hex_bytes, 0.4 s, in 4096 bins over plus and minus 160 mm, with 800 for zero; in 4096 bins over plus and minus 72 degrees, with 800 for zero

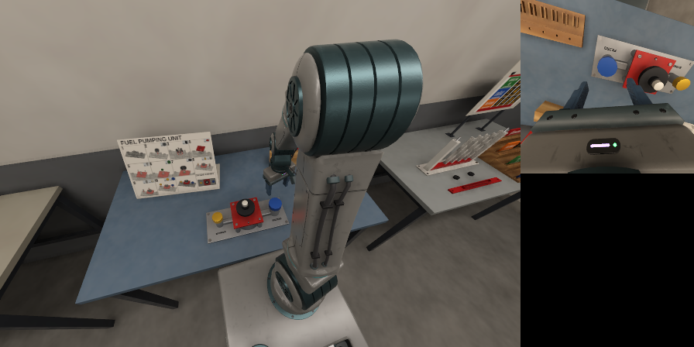R 68 557 416, 0 100 0, -84 0 -54, 72. Base. Camera 759, 0 75 66, 100 0 0

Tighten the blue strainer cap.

done
